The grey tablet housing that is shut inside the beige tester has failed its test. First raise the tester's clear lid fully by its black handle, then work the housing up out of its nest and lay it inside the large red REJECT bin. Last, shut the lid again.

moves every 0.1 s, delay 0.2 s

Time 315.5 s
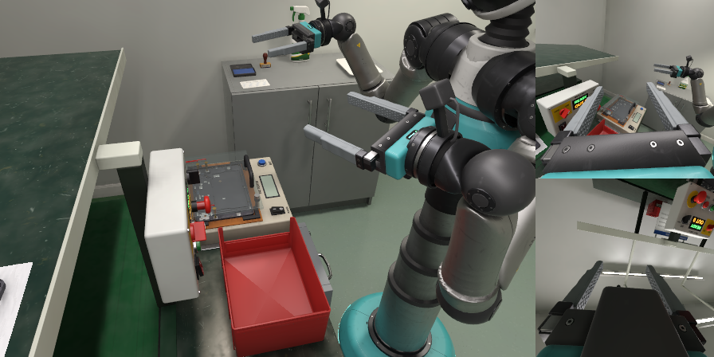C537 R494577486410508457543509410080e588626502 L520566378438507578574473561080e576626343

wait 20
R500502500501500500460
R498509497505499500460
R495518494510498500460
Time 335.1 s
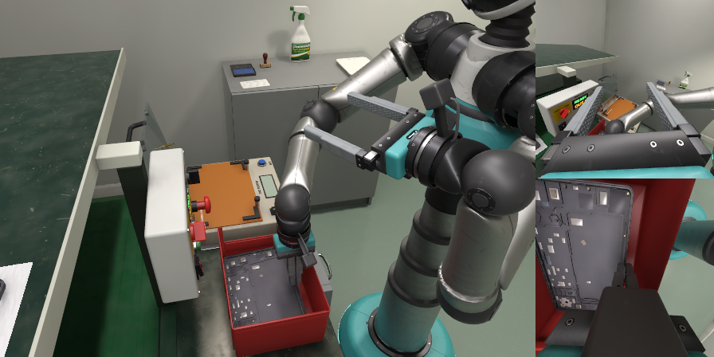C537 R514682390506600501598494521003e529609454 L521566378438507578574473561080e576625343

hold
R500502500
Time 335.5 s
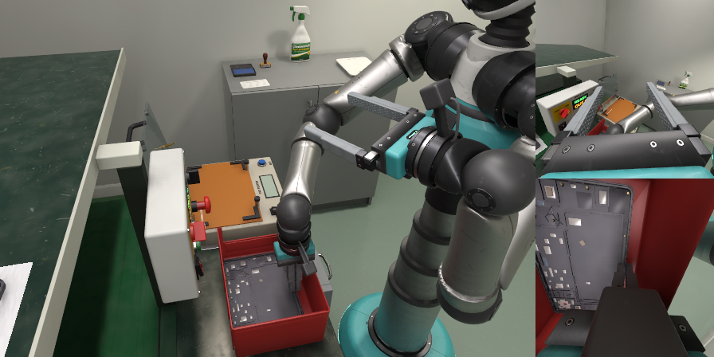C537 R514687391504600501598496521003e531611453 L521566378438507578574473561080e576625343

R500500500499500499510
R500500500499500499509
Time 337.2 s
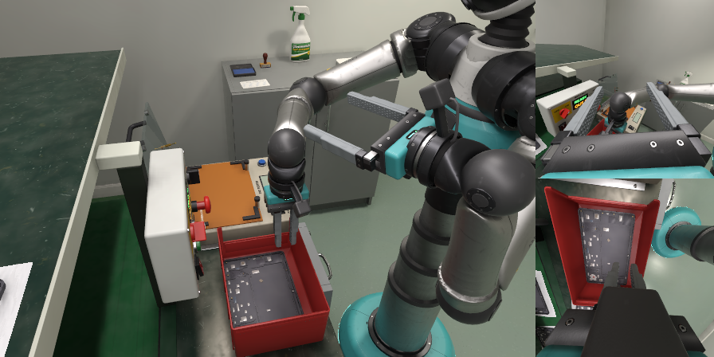C537 R507650396499600499598501520024e522597462 L520566378438507578574473561080e576626343

R473473536497500512500
R471475537497500513500
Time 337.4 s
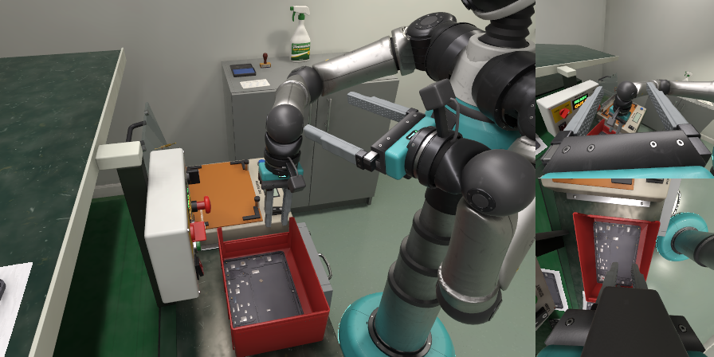C537 R502643403492600497598509520024e521593470 L520566378438507578574473561080e576626343

R470476536497500513500
R469477535497500512500
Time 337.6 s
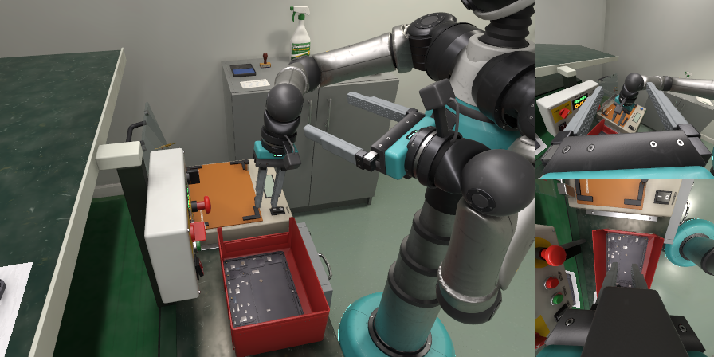C537 R496636411482598494596519520024e521590479 L520566378438507578574473561080e576626343

R466477534497500511500
R465477533497500510500
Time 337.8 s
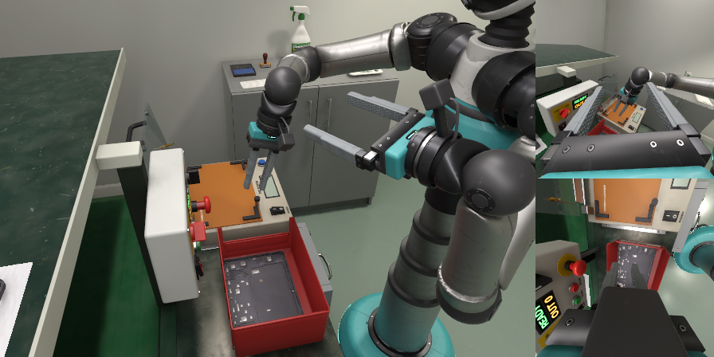C537 R489631419472596492594529519024e523587488 L520566378438507578574473561080e576626343

R463478531497500510500
R462479530498500509500
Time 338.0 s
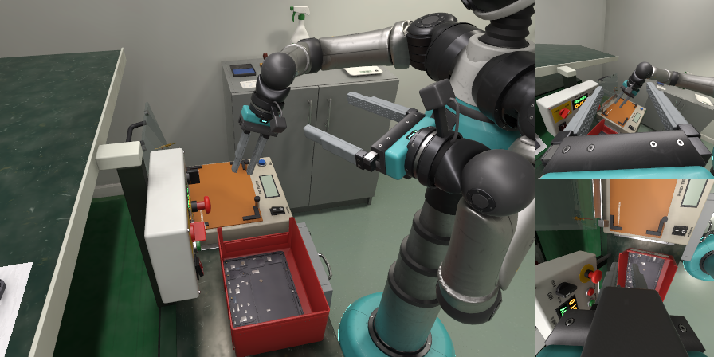C537 R482626427464593489591537519024e526584495 L520566378438507578574473561080e576626343

R461479530498500508500
R460480528498500508500
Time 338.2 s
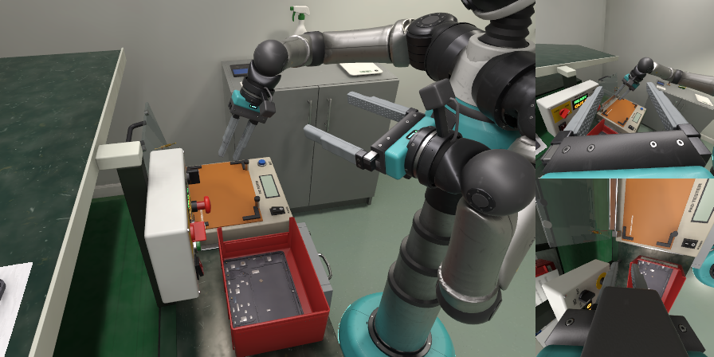C537 R474621434458590487588544518024e529582500 L520566378438507578574473561080e576626343

R458481527498500508500
R458483526498500508500
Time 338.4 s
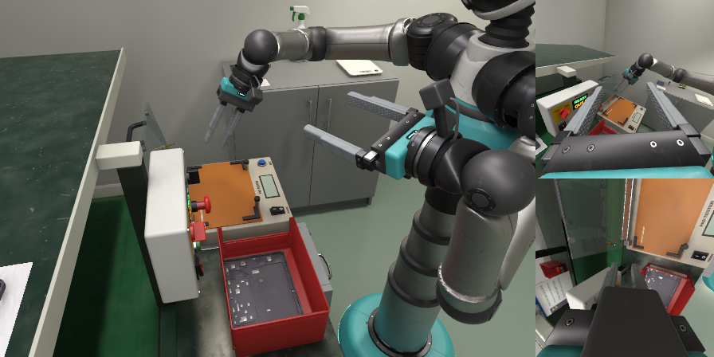C537 R465616441452587486585550517024e530580504 L520566378438507578574473561080e576626343

R456483524498500507500
R454484520498500507500
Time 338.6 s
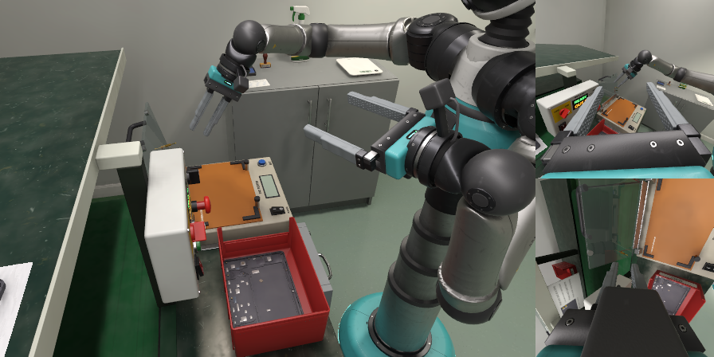C537 R456612447447584485582555517024e531579505 L520566378438507578574473561080e576626343

R452486515498500507500
R451490510498500507500
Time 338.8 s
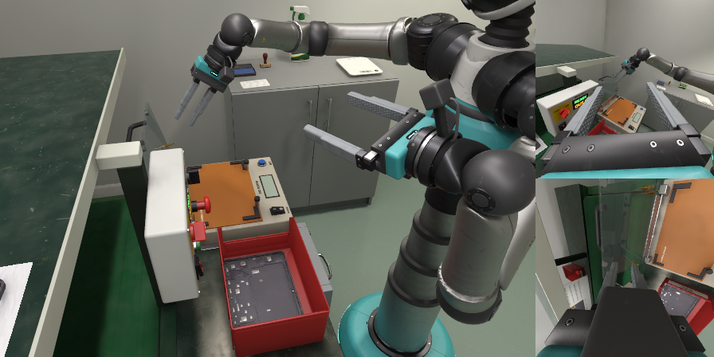C537 R446608452443581483579559516024e530578504 L521566378438507578574473561080e576626343

R454502502499500506500
R460515494500500504500
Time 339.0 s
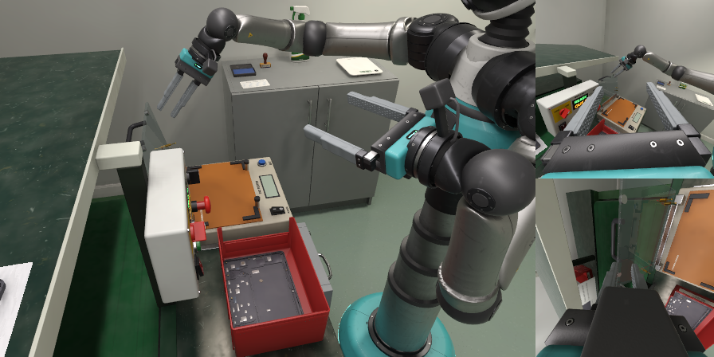C537 R436605456439577482576563515024e528577501 L520566378438507578574473561080e576626343

R470523491500500503500
R479523492
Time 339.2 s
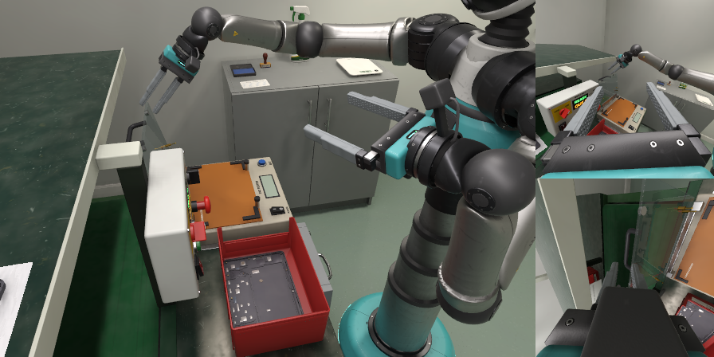C537 R425605458436574481573567515024e524576495 L520566378438507578574473561080e576626343

R485521494
R488517495500501500500
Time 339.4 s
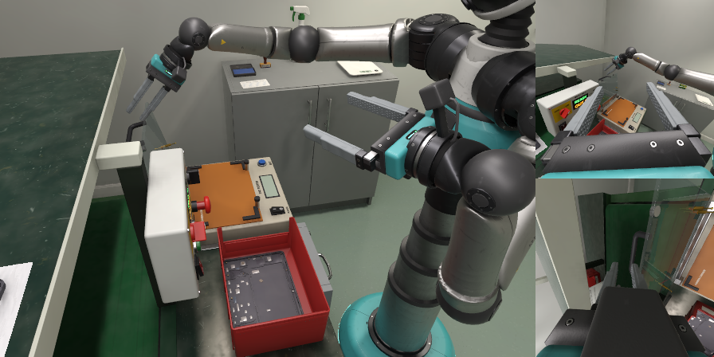C537 R418610456435573481572568515024e521577488 L520566378438507578574473561080e576626343

R493510497
hold
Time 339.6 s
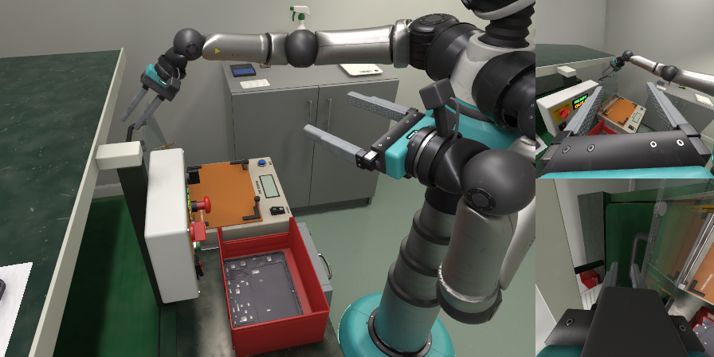C537 R415615455434573481571568515024e519578483 L520566378438507578574473561080e576626343

hold
hold
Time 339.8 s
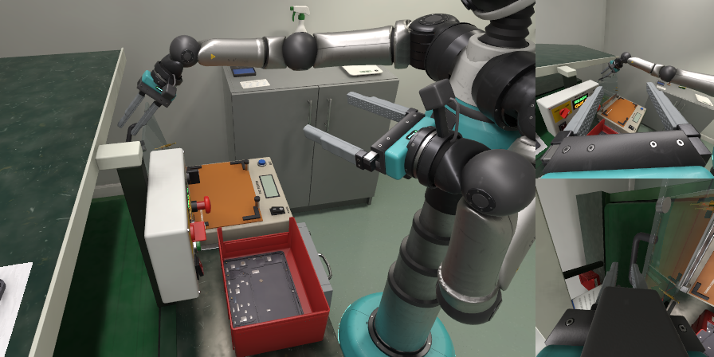C537 R413617454434573481572568514024e518578480 L520566378438507578574473561080e576626343

R508503501501500497500
R516504503501500494500
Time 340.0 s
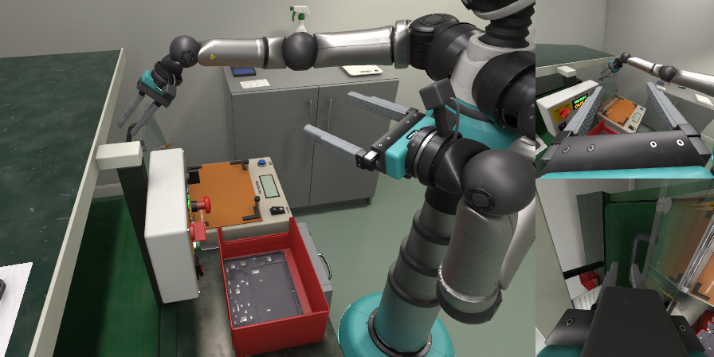C537 R413617454434573481572568514024e518578480 L520566378438507578574473561080e576626343

R520501505501500493500
R521500505502500492500
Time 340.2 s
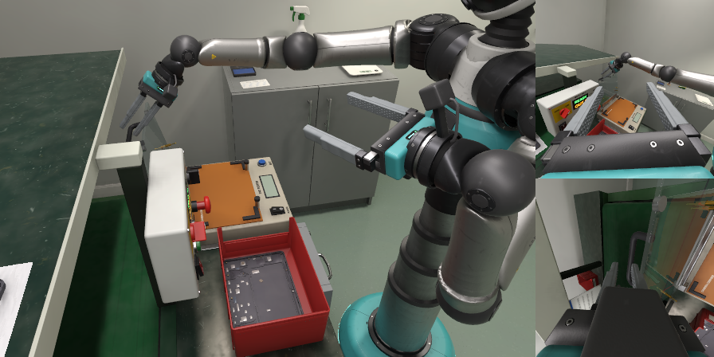C537 R415617454436575482573566515023e519578481 L520566378438507578574473561080e576626343

R522500505502500491500
R521500505502500491500
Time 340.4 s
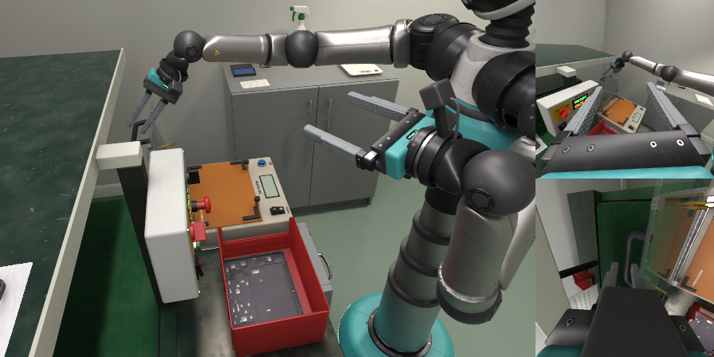C537 R420617455440578483577562515023e520578484 L521566378438507578574473561080e576626343

R519499504502499492500
R515499503501500494500
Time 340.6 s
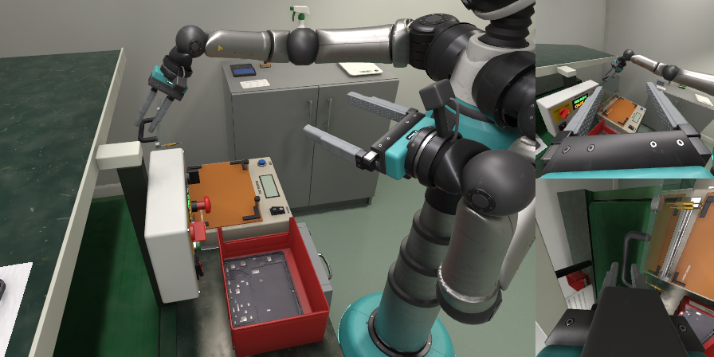C537 R424617456445582484581557516024e520577486 L520566378438507578574473561080e576626343

R503501500500500497500
R492505498
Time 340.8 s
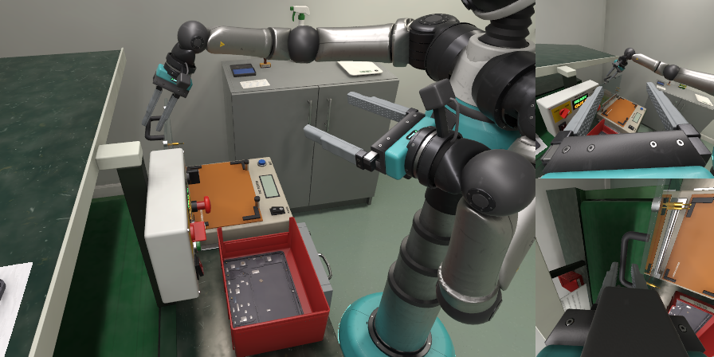C537 R428616457450585485584552517024e521576488 L520566378438507578574473561080e576626343

R488510496
R490512496
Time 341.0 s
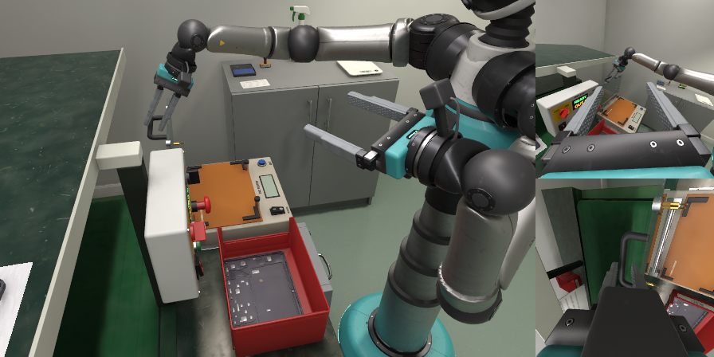C537 R428617457452586485585551517024e521576488 L521566378438507578574473561080e576626343

R493511498
R496509499
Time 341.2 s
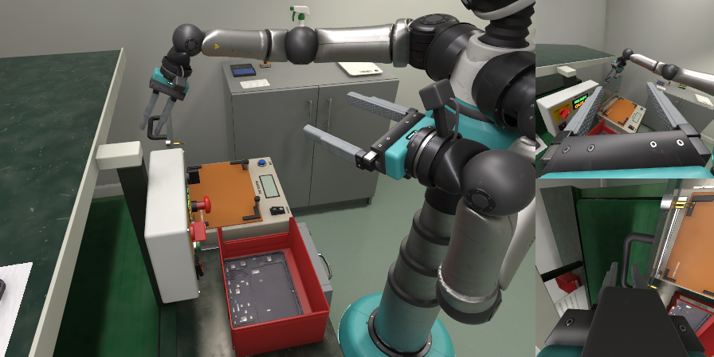C537 R426620456452586485585550517024e519576484 L520566378438507578574473561080e576626343

R498506499
hold
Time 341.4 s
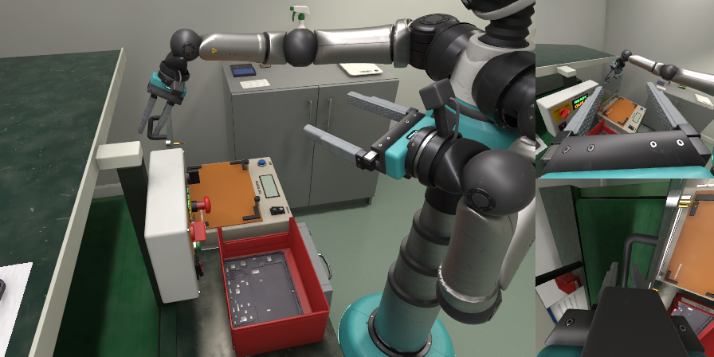C537 R424622456452586485585550517024e519576482 L520566378438507578574473561080e576626343

hold
R500500500500500500483
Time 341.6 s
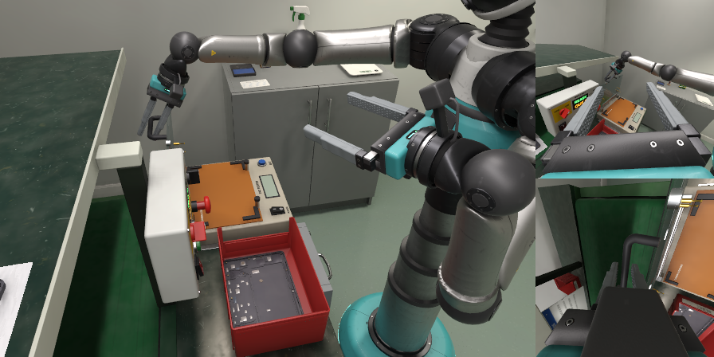C537 R424623456452586485585551517024e519577481 L520566378438507578574473561080e576626343

hold
hold
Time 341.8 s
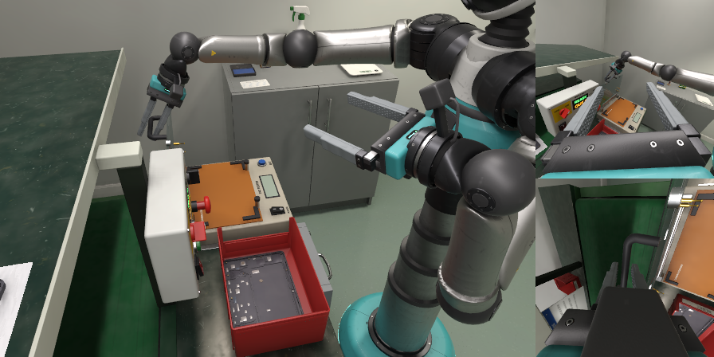C537 R424623456452586485585551517024e518577481 L520566378438507578574473561080e576626343

hold
hold
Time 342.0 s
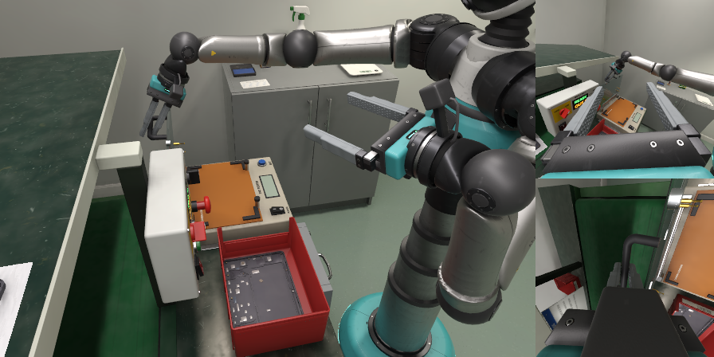C537 R424623456452586485585550517012e518577481 L520566378438507578574473561080e576626343

hold
hold
hold
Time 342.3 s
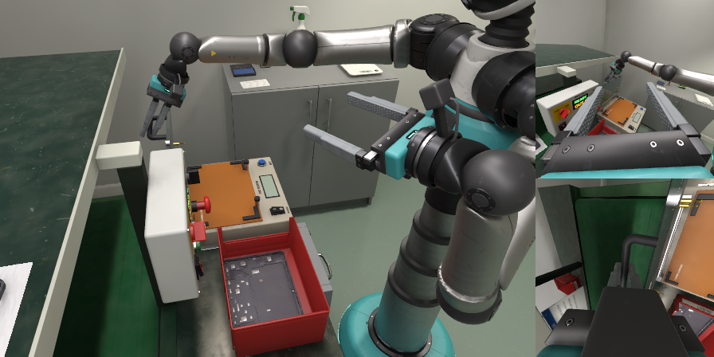C537 R424623456452586485585550517012e518577481 L520566378438507578574473561080e576626343

hold
hold
R500499499
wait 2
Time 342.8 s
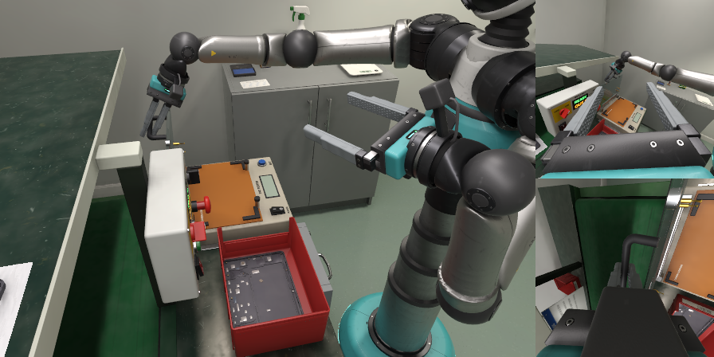C537 R424623456452586485585550517012e518577481 L520566378438507578574473561080e576626343

R509495501500500502500
R519493503499500504500
R528493506499500505500
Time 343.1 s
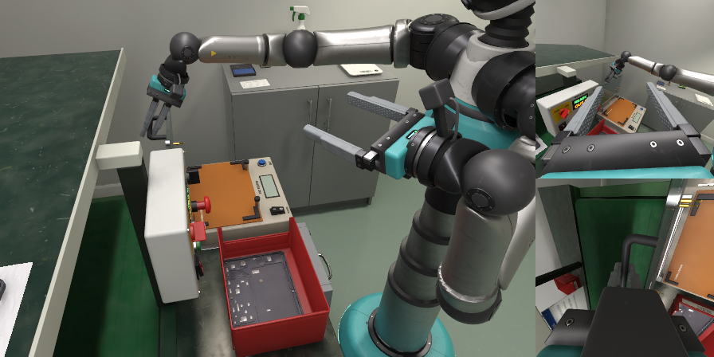C537 R424623456452586485585550517012e518577481 L520566378438507578574473561080e576626343

R533495507499500506500
R537498508499500508500
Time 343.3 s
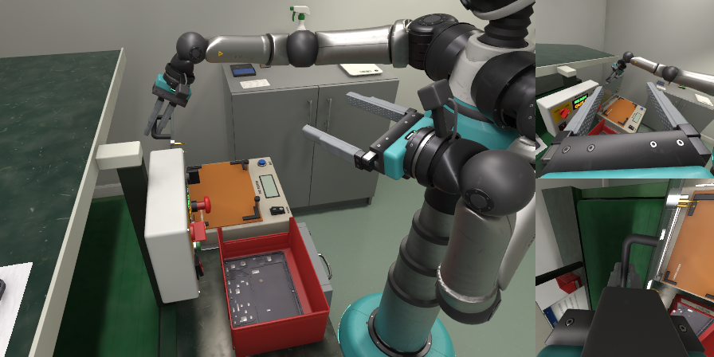C537 R428622457449584484583553516012e522579489 L520566378438507578574473561080e576626343

R543501509498499509500
R546507510498499510500
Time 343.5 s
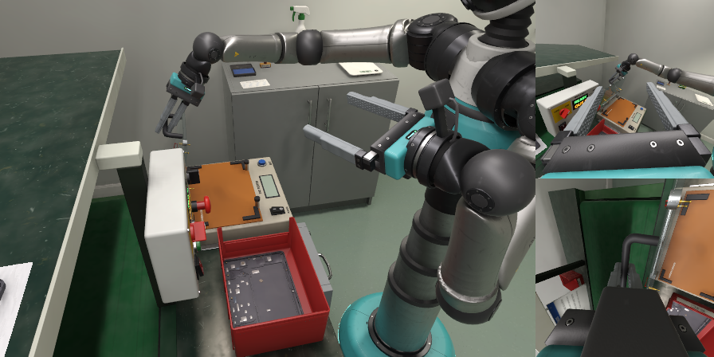C537 R435622458445582484580558516012e527581499 L520566378438507578574473561080e576626343

R545512509498500510500
R544518509499500509500
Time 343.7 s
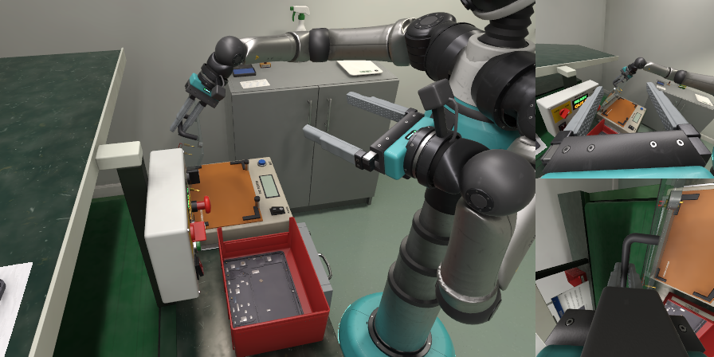C537 R444622460439577482576564515012e536583509 L520566378438507578574473561080e576626343

R541524508499500508500
R538529508499500506500
